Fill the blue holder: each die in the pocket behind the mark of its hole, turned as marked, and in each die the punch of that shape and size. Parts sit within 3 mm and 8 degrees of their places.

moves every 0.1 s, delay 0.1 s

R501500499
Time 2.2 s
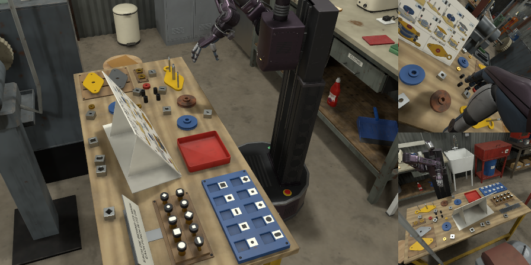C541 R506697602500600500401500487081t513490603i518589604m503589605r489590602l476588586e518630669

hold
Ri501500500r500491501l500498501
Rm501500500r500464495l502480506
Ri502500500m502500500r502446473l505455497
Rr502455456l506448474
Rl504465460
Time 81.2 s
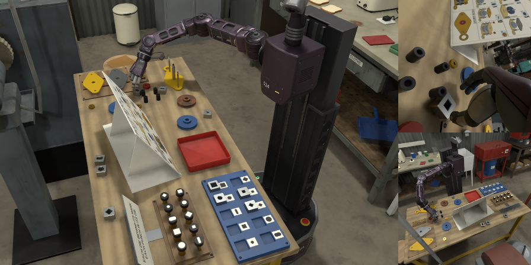C541 R426742621470595506478499402041t513513604i520566605m505566606r492534556l482533550e504680649

hold
hold
hold
hold
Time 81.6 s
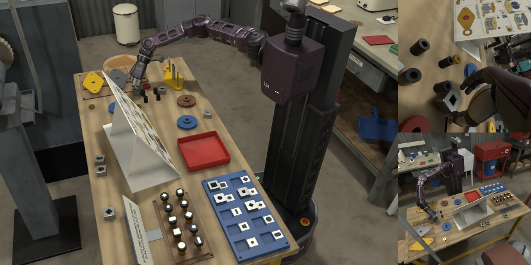C541 R425745622470595507478500402041t513513604i520566605m505566606r492534556l482533550e504681648

hold
hold
R501499498
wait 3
R500502498500502500500t500498500i500502500m500502499
R500506496500504500500
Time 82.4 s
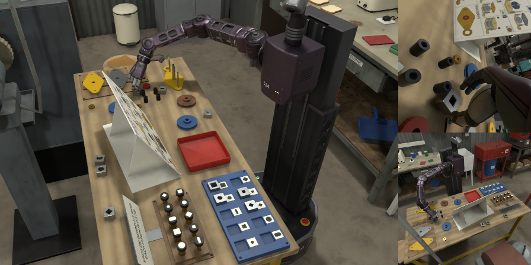C541 R425744622470595507478500403041t513513604i520566605m505566606r492534556l482533550e504681648

R500509496500505500500m500502500
R500510496500505500500
R501510498
R501509499
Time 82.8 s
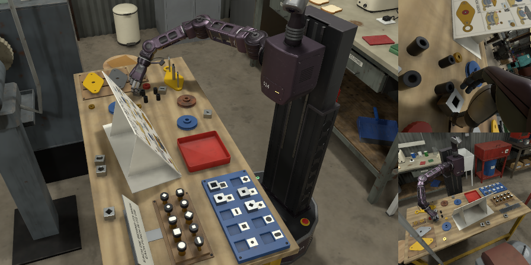C541 R425747621470595508473500404045t512511604i520568605m505568605r492534556l482533550e503681647

R501506499
hold
R501500499
hold
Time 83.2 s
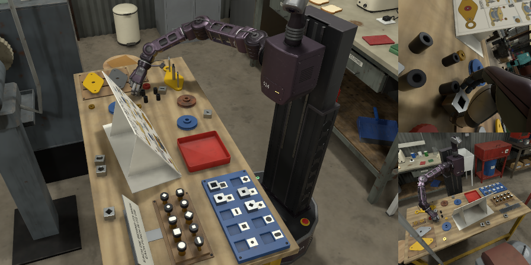C541 R425751621470595509471500404045t512511604i520568605m505568605r492534556l482533550e503682647

hold
Rt500505500i500495500m500495500
hold
Rt500505500i500495500m500495500
Rt500499500i500495500m500495500
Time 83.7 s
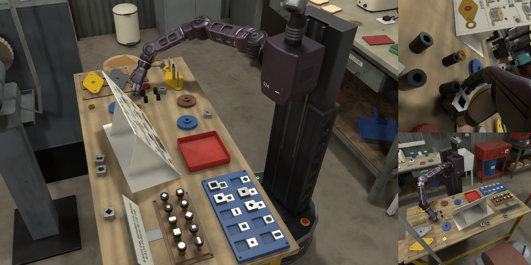C541 R425751621470595509471500404038t513514604i520564605m505564605r492534556l482533550e503682647

Ri500495500m500495500
Ri500495500m500495500
Ri499500500m500494500
Ri500501500m500494500
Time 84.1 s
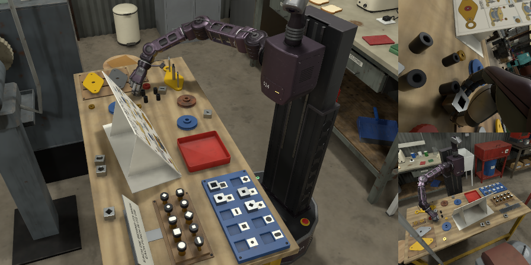C541 R425751621470595509471500404035t512512604i520559605m505559606r492534556l482533550e503682647

Rt500506500i500497500m500498499
Rt501516497i499492498m500495497r500500498l500501499
Rt502525495i499488497m499491496l501500498
Rt502526494i498488497m499489496r500500497
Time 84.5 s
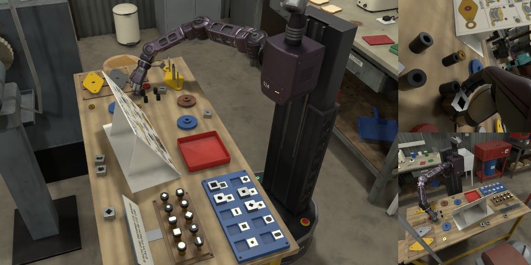C541 R425751621470595509471500404032t513514604i520558605m506558605r492534555l482533549e503682647

R501495499t502525494i499487497m499488496l501500498
R501487499r500500498l500500498
R502476497r500500498l500500498
R505467495500499501500m500488495r500500498l500500498
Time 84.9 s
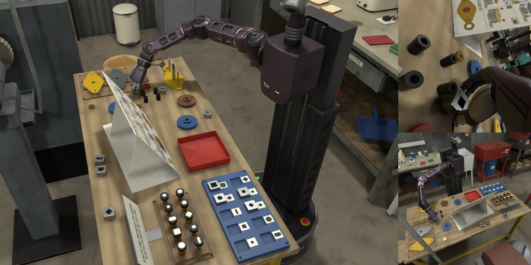C541 R425748621471595509471500404031t512514605i520558606m505557605r492534552l482533547e503682647

R511464489500497500500
R517468482500496500500r500500498l500501498
R524478473500495500500
R531488466500494500500
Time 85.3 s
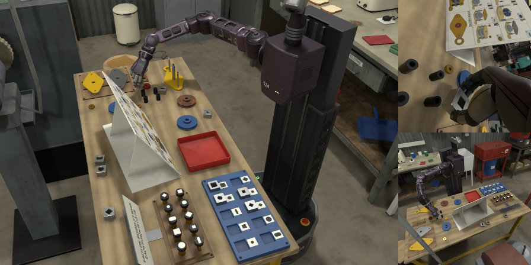C541 R430736616470595508475500403031t512514605i521557606m506557605r492533550l482533545e508678652

R535495462500494500500r500501498l500501499
R537499461500493500500
R536500460500493500500
R535501461500493499500
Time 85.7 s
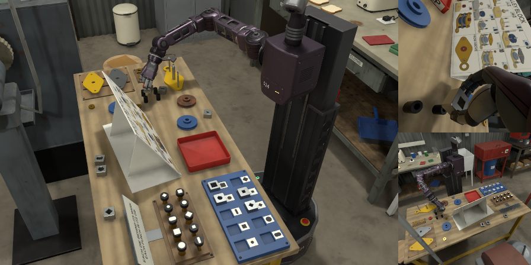C541 R441734604469595506482500402031t512514605i521557606m506557605r492534548l482534544e513676656

R532501464499494499500
R528500470499495500500
R523499476r500501499l500501499
R517499482500498500500
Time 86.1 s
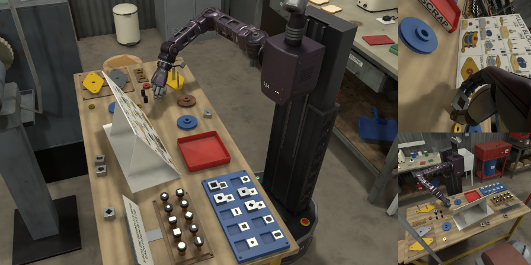C541 R455734589469595503491500400031t512514605i521557606m506557605r492534548l482535544e514676656

R511499487
R506500493
R502500497500499500500
R501499499
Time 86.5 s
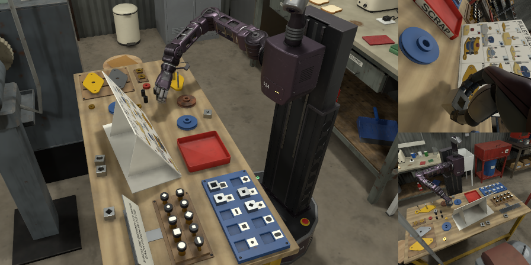C541 R459735585469595502492500400031t512514605i521557606m506557605r492535547l482536543e513676656

hold
hold
R501496499e501499500
R501491499e501493500
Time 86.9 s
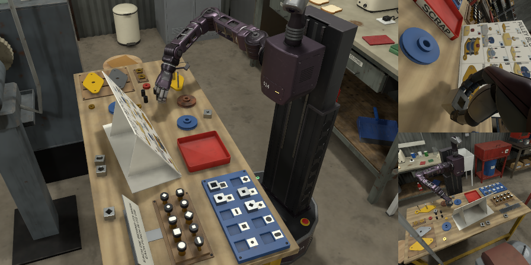C541 R459735585469595502493500400031t512514605i521557606m506557605r492535547l482536543e513676656

R501484499e501486500
R501478499e501481501
R501474499e501480501
R501476499e501481501
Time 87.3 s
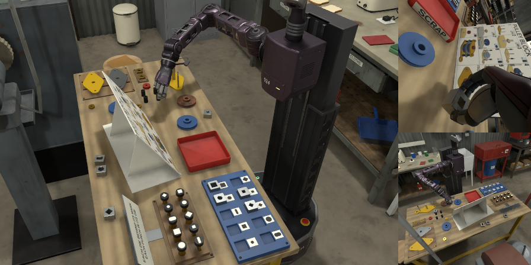C541 R459728585469595502493500400031t512514605i521557606m506557605r492535547l482536543e513671656

R501480500e501482500
R501482500e500483500
R501483499e500483500
R501482499e500483500
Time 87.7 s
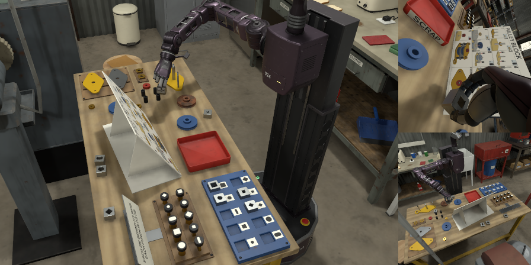C541 R459721585469595502493500400031t512514605i521557606m506557605r492535547l482536543e514664656

R501483499e500483500
R501481499e500482500
R501482499e500482500
R501481499e500482500
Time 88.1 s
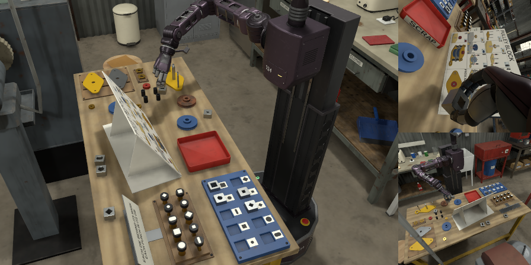C541 R459714585469595502493500400031t512514605i521557606m506557605r492535547l482536543e514657656

R501482499e500482500
R501482499e500482500
R501481499e500482500
R501481499t503526493m499489496r499501500e500482500
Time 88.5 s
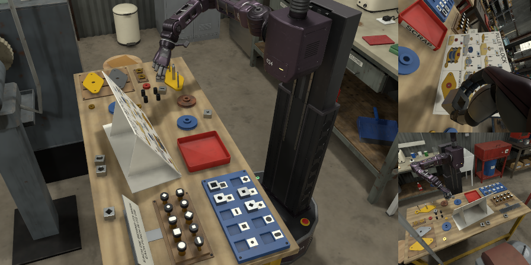C541 R459706585469595502493500400031t512514605i521557606m506557605r492535547l482536543e514650656

R501481499e500482500
R501481499e500482500
R501481499e500482500
R501481499e500482500
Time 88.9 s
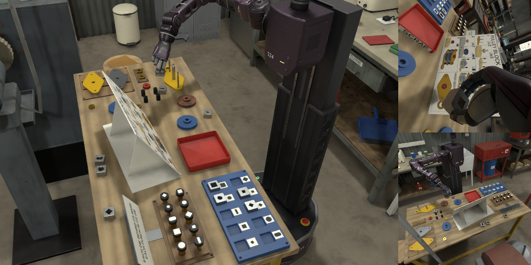C541 R459700585469595502493500400031t513514605i521558606m505557605r491536547l482536543e514643656

R501481499e500482500
R501482499e500482500
R501484499e500482500
R501490499e499485499
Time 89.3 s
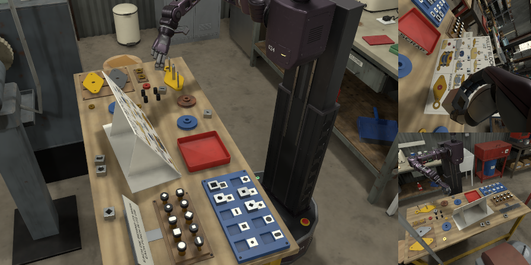C541 R459692585469595502493500400031t513515605i521558606m505557605r491536547l482536543e514636656

hold
hold
hold
hold
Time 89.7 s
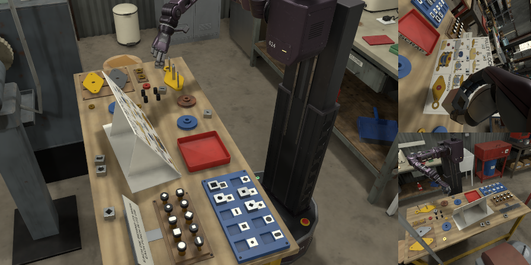C541 R459691585469595502493500400031t513515605i521558606m505557605r491536547l482536543e513632656

hold
hold
B503505497
B510514490
B518524482
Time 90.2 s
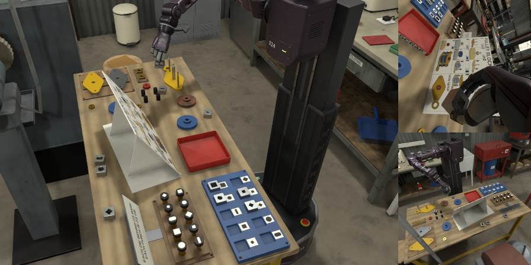C541 R459691585469595502492499400031t513515605i521558606m505557605r491536547l482536543e513632655

B525534476
B531542471
B535546467
Rt501525493i498487496 B538549464
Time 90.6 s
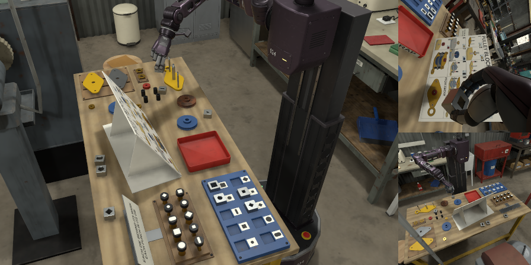C541 R459691575469595505484500401031t513515605i521558606m505557605r491536547l482536543e518632644

B538551463
B537549464
B534545467
B530540472
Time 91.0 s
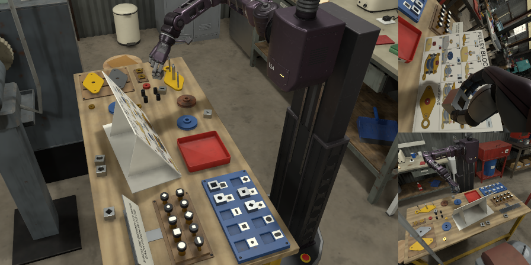C541 R459691563470595508474500404031t512515604i520558606m505557605r491536547l482536543e525632625

R501499501 B524532477
B517522484
B509512491
hold
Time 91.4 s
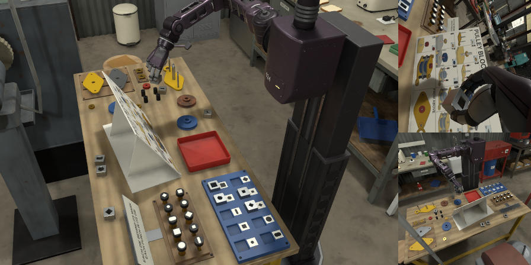C541 R457691555470595510468500405031t512515604i520558606m505557605r491536547l482536543e528632612

hold
hold
hold
hold
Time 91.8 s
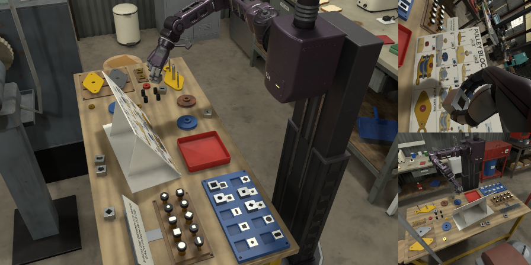C541 R458691557470595510467500405031t512515604i520558606m505557605r491536547l482536543e528632611

hold
hold
hold
R506502490500499500500
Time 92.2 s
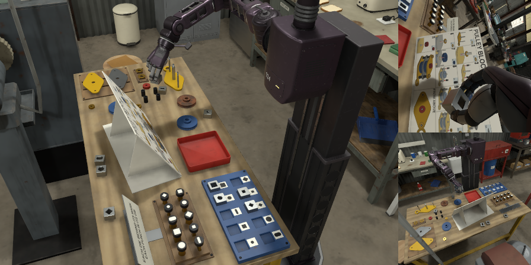C541 R458691556470595510468500405031t512515604i520558606m505557605r491536547l482536543e528632611

R511505479500498500500
R517509466500497500500
R521512459499496499500
R525514454499494499500
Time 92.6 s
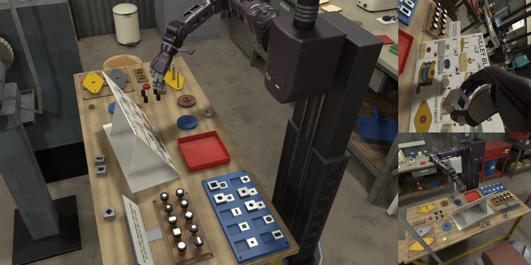C541 R462693547470595509470500405031t512515604i520558606m505557605r491536547l482536543e527633610

R527515451499493499500
R527516450499493499500
R527516450498493499500
R527515449498493499500
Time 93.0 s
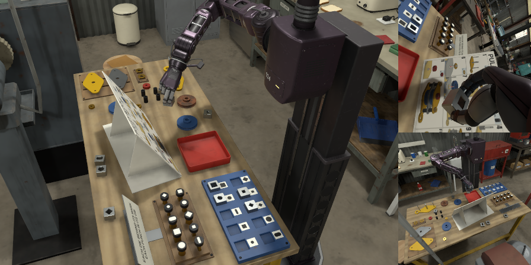C541 R472700529471596505479499402031t512515604i520558606m505557605r491536547l482536543e519637606

R527515449499493499500
R527515450499493499500e470524472
R527515450499492499500e471526469
R526515451498492500500e474528465
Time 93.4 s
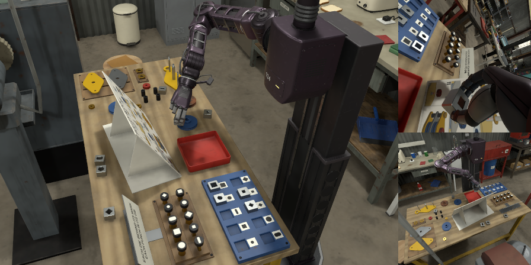C541 R483706509472596501488497401031t512515604i520558606m505558605r491536547l482536543e507647597

R527515451499492499500
R527515451499492499500
R527515450499492499500
R527516450499492499500
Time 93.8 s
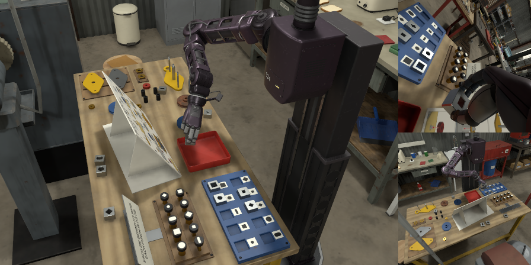C541 R492712492473596497498496400031t512515604i520558606m505558605r491536547l482536543e497659582

R527516450499492499500
R527515450498492499500
R527515450498492499500e495522450
R527515451499492499500
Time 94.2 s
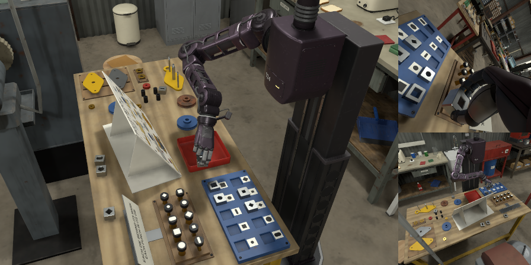C541 R503719470476597492510494401031t512515604i520557606m505558605r491536547l482536543e493671563

R527515451499493499500
R528515451499493499500
R527515450499493499500
R527515450499493499500
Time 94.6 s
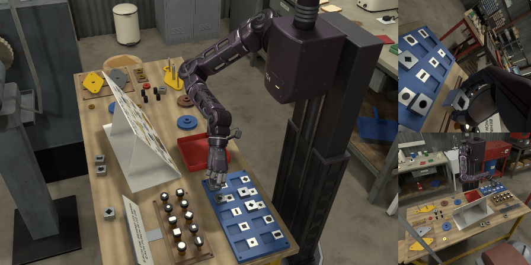C541 R514726451478597488520493402031t512514604i520557606m505558605r491536547l482536543e494679543

R526516451499493499500
R524519456499494499500t503525493i498487496m500490497
R520523463499495499500e516507463
R515527474499496499500
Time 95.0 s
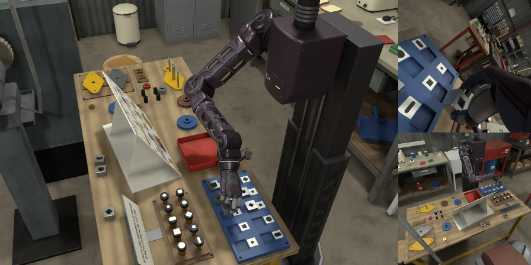C541 R524733432481597486528492404031t512515604i520558606m506558606r491536547l482536543e499683524

R509527485499497500500
R504522494499498500500
R501515498
R500508500
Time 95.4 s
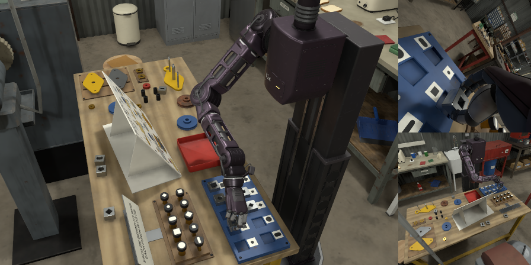C541 R527743426482597484532491406031t512515604i520558606m506558606r491536547l482536543e505686516

hold
R501500500
hold
Rm499488496
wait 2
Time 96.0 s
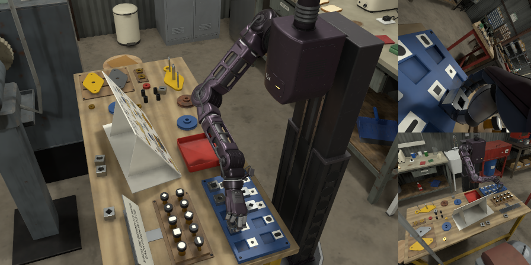C541 R527744426482597484532490406031t512515604i520558606m506558606r491536547l482536543e506687516

R501500501
hold
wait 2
R501500499
R502501498500500501500
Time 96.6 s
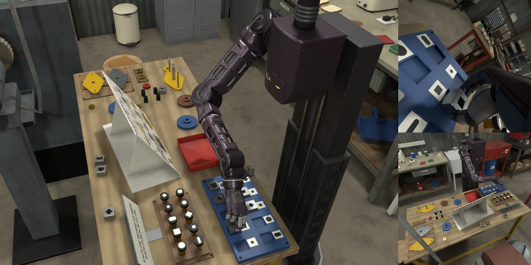C541 R527744426482597484532490406031t513515604i520558606m506558606r491536547l482536543e506687516

R503502497
R502503498
R500503500500500501500
R498502502500500502500
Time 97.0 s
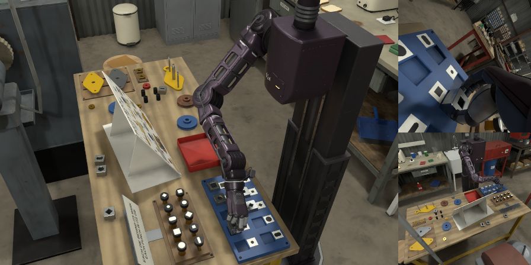C541 R528745426481597484532491406031t513515604i520558606m506558606r491536547l482536543e507688515

R499502501502500505500
R502503499505500509500
R503504499505500510500
R503505499503500507500
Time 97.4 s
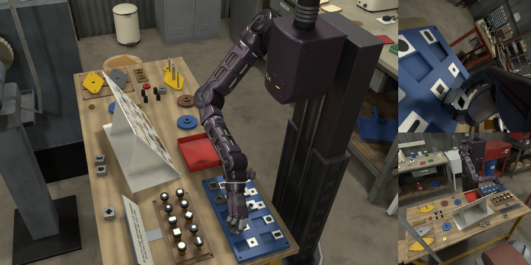C541 R528746426475596486532495406031t513515604i520558606m506558606r491536547l482536543e508688514

R502504500e508506499
R501504500e508507502
Re506506502
R501502500
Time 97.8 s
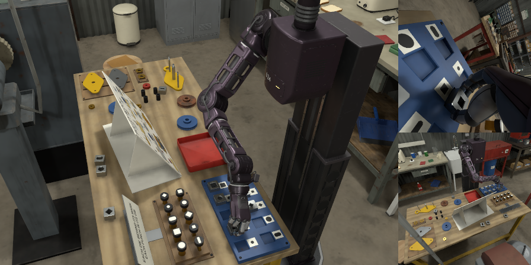C541 R528748425469595489533499405031t513515604i520558605m506558606r491536547l482536543e511690513

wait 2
R500502501t501513498i499493499m500494498
Rt500501500i500501500m500500501
R500502502t500498500i500502500m500502500
R499500502t500496500i500505500m500504500
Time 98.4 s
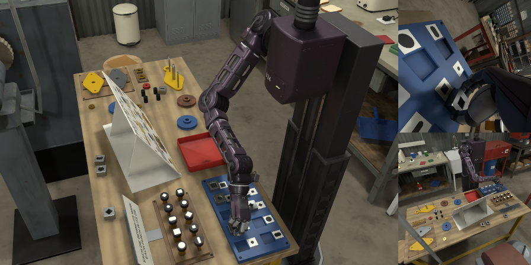C541 R528748426470595488533499405032t512514604i520558606m506558606r491536547l482536543e512691513

R499492503t501492500i500510500m500511499r500500501l500500501
R498482505t500495500i500511500m500511498r500500503l501498503
R496473513t500499500i500507500m500507499r500499503l501497504
R492470523t500502500i500501500m500501499r500498505l500499503
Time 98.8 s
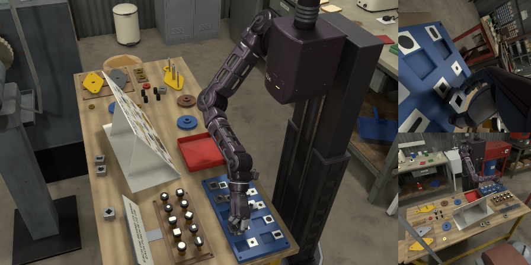C541 R528745427469595489533499405047t513508605i520567606m506568606r491536548l482535544e510690515

R487475536t500503500r500499503l500500502
R483482547r500500503l500500501
R481488554m500499500r500500502l500500501
R480491557l500500501
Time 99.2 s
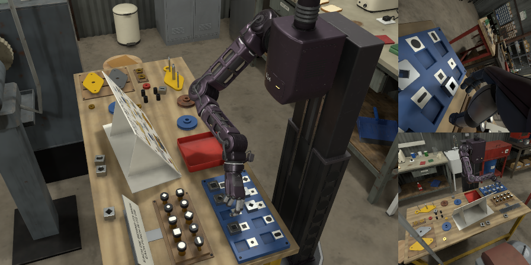C541 R523735439469594489533499405046t513510604i520568606m506569605r491534552l482534547e502687527

R481493557r500500502l500500501e486482558
R481493556l501500501
R480493556r500500501l501500501
R480493556
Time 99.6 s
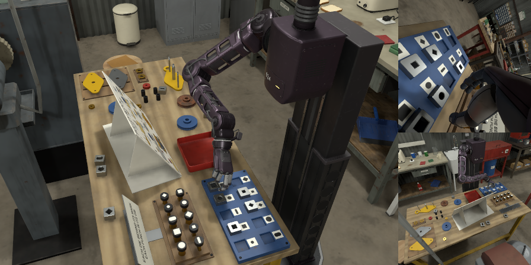C541 R515732462469594488533499405046t513510604i520568606m506568605r491534555l482533548e496681550

R481493555r500499501l500500501
R481493555
R481493555
R480493556
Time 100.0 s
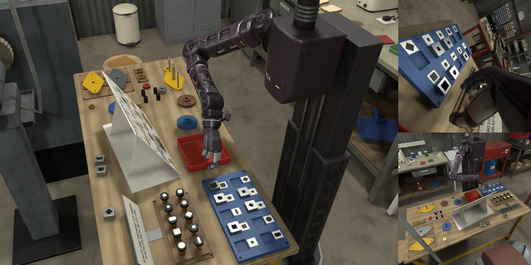C541 R508729481469594488533499405046t513510604i520568606m506568605r491534555l482533549e497670573

R481493555
R481493555
R481493555501500499500
R480493555
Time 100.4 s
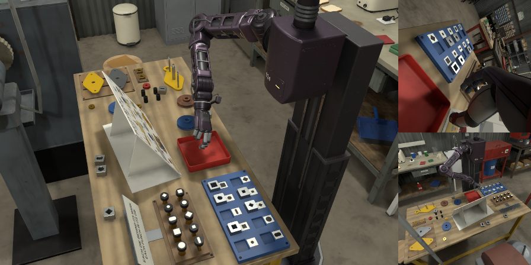C541 R500726504469594488533499406046t513510604i520568606m506568605r491534556l482533549e503654591

R481494551e517462522
R483496546e521474520
R484496541e526488519
R487497537
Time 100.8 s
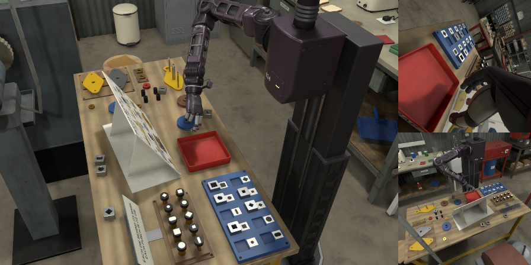C541 R492724525470595489533499405046t513510604i520568606m506568605r491534556l482533549e511640602

R490497530500500500500
R493497523500502500500
R494498517501505500500
R494499515501509499500
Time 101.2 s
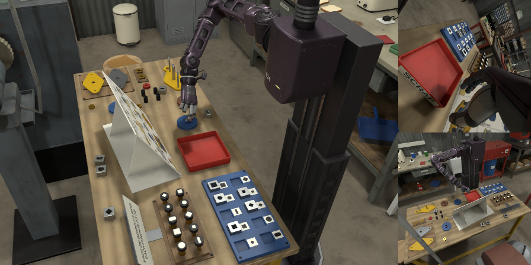C541 R487723540470595489531499405046t513510604i520568606m506568605r491534556l482533549e520639607

R494499515501514499500
R494499517500518498500
R494498519500520498500
R493498519500521498500
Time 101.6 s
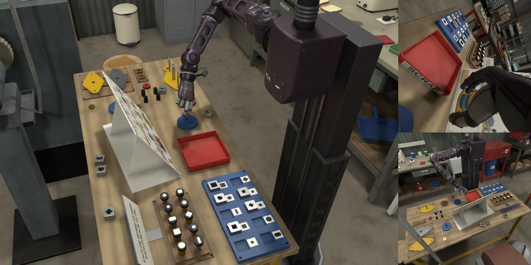C541 R484722546470595494518500402046t513510604i520568606m506568605r491534556l482533549e525637609

R493498518501521499500
R493499517500521499500
R493499517500521498500
R493499517500521498500
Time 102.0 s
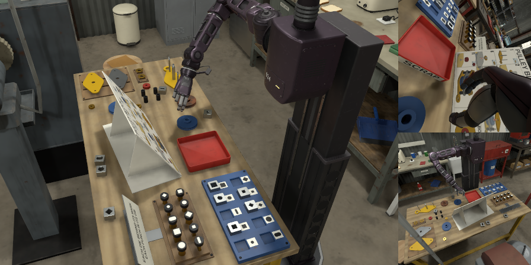C541 R481722555472596503486499401046t513510604i520568606m506568605r491534556l482533549e530636612

R493499517500521498500
R494499516499521499500
R493500515499521499500
R493500515499521498500
